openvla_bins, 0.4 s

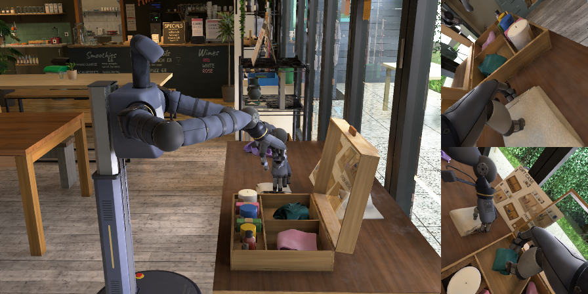R 185 68 1585, 2 95 30, 89 -15 43, 26, tips 15 26 124, 24 67 126, 6 67 125, -10 40 66, -22 39 60. L 230 177 1807, 2 92 40, 1 -40 92, 44, tips 15 -17 124, 24 -76 125, 6 -77 125, -10 -40 66, -22 -39 60. Base. Camera 743, -2 -95 -30

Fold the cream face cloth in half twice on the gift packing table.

128 128 128 128 128 128 69 128 128 128 128 128 128 128 128 128 128 128 128 128 128 128 128 129 126 129 128 128 117 128 128 128 128 128 128 128 128 128 128 128 128 128 128 128 128 128 128
